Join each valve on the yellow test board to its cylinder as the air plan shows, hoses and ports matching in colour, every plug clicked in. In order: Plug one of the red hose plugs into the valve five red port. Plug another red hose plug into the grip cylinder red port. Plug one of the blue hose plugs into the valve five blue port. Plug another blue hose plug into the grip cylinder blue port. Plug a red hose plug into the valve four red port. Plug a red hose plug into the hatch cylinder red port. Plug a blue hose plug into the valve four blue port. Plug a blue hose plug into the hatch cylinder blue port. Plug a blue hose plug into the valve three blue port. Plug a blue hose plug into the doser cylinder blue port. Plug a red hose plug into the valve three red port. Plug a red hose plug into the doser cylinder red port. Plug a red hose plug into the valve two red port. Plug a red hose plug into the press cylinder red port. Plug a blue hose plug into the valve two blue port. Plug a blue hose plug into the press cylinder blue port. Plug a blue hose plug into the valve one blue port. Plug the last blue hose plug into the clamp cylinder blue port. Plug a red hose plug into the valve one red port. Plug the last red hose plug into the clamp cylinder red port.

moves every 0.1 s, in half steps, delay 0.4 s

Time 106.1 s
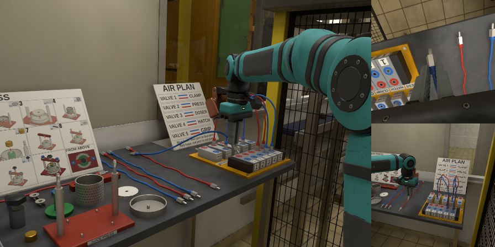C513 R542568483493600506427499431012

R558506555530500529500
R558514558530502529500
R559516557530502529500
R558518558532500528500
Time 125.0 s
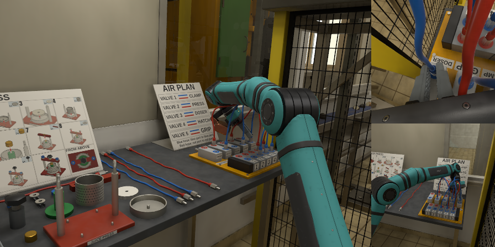C513 R573585563564574482471502404013

R489482505
R474464516502500499500
R451446530
R435438541502502501500
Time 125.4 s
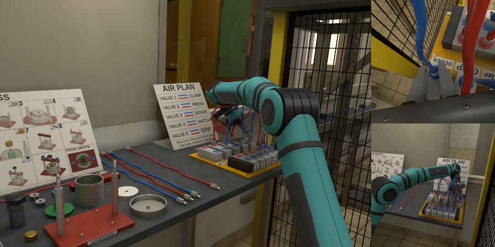C513 R573585563564574482471502404019

R423434549509498503500
R414434552521492506500
R402436536529486506500
R393444512533486507500
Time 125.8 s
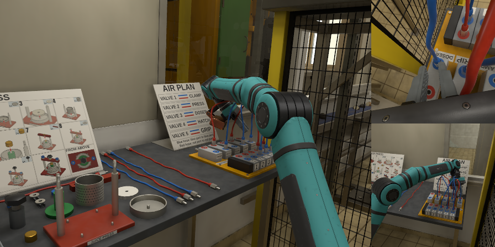C513 R565577568564575482470503405019

R392458477527492507500
R397472443515502511503
R403486421505508511500
R405492411501512512500
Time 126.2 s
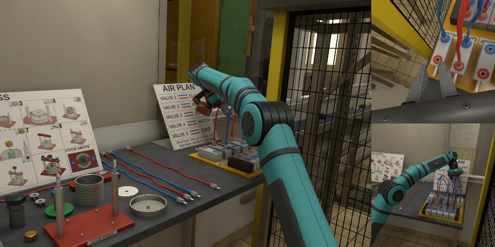C513 R547567576562578498476516404019

R408494407501512512500
R409494406502512514500
R408494406501512515500
R407494405500512513500
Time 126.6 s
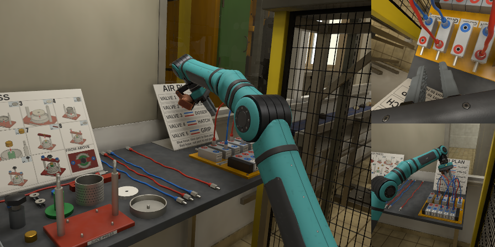C513 R528563564557582502472521406022

R415496404499514513500
R424500397496516512500
R452510388491518510500
R484522380486520504500
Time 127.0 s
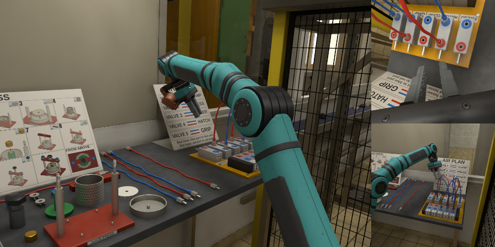C513 R511563547550586498463520409022

R516530376483522502500
R536536378483522498500
R547538382485520497500
R547540383483518496500
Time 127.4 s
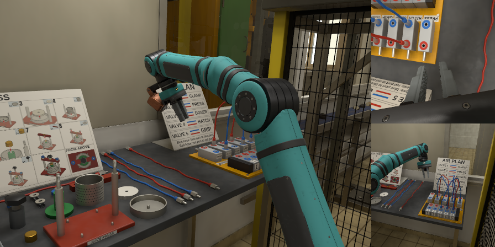C513 R501565527545589490453514413022

R548538384485516496500
R547538383484516494500
R549540384486516495500
R547542388488514494500
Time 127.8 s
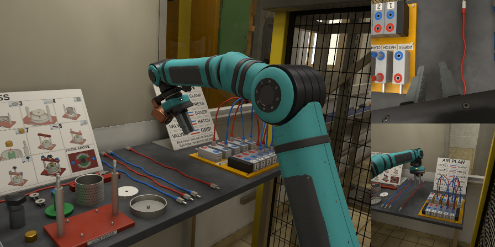C513 R508572505545586475443506418022

R543544398492512496500
R537546411496510501500
R525546435
R517544460
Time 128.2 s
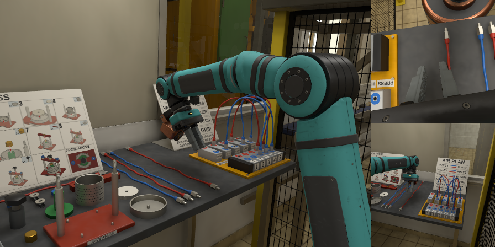C513 R517580484545582464435502424022

R506532480500502500500
R503516492
hold
hold
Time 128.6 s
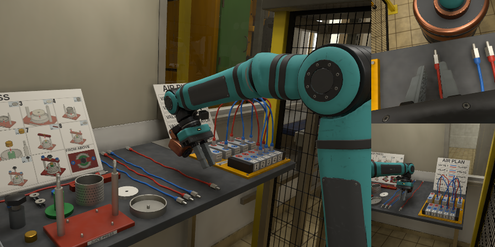C513 R522589471543581460432500427022

hold
R502522496500504500500
R504544493500508500500
R507552493500508500500
R506542494500506500500
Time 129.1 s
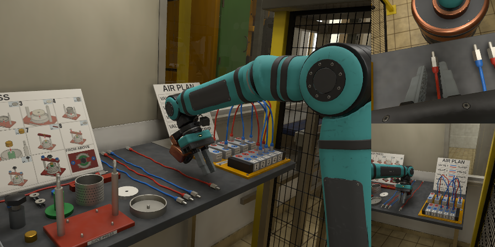C513 R523592470543581460431500427022

R504522496500504500500
R501508496
hold
hold
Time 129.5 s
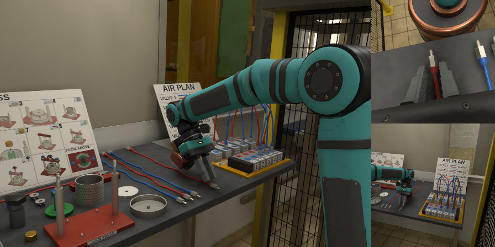C513 R523599470541581458429500430022

R500498497500500500478
hold
hold
hold
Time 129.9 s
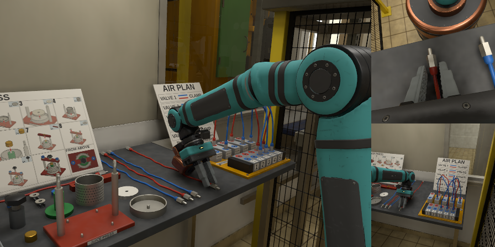C513 R524601469541581457428500431022

hold
hold
R503476500507504501500
R507452504514508502500
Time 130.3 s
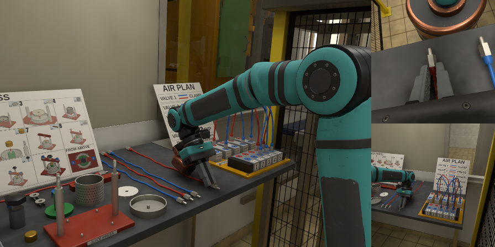C513 R524601469541580457428500431012

R514434511523512505500
R522438520529514504500
R528444529533518505500
R532450534535520505500
R534450534536520505500
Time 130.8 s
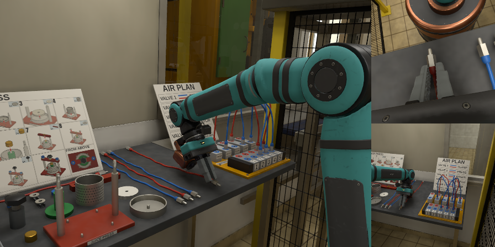C513 R525595471538584461425504435012

R536452532537520504500
R536452533537520505500
R535452535538522506500
R534452534537520506500
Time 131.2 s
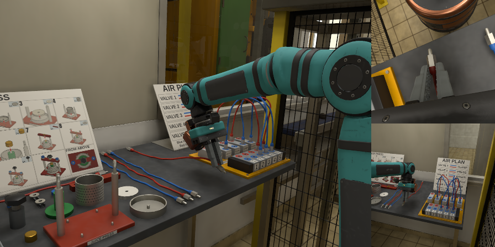C513 R530585477531592476417514446012

R536452532538520504500
R535452532537520504500
R533452531538522505500
R534452531538520505500
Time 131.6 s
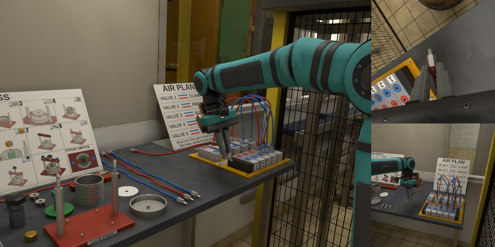C513 R537577484525597494410522463012

R535454534538520505500
R534462535538520505500
R532474539538522506500
R532490541538522504500
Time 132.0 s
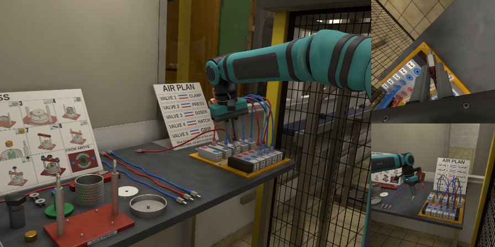C513 R543568490523596514405525481012

R530502545538520504500
R528512546538520504500
R529516549538520506500
R529518547539520506500
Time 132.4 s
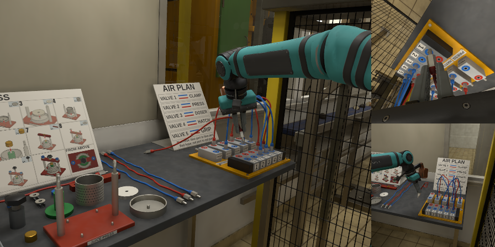C513 R550563498523592533403524501012

R529518548537520505500
R528518550538522505500
R528518549538522503500
R529520550537520504500
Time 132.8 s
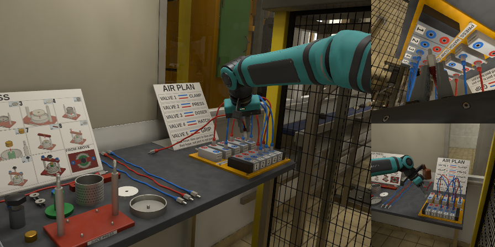C513 R555566507525582551403518519012

R529524549535520505500
R528532551532516505500
R528540551525512503500
R524542544516508502500
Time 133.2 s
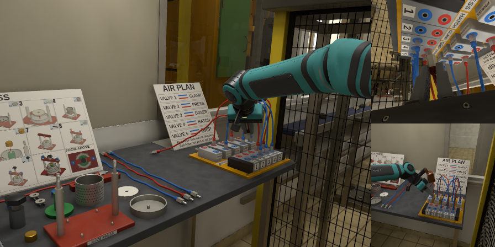C513 R560569516531570565407509535011

R517538532
R510522515
R504508504
hold
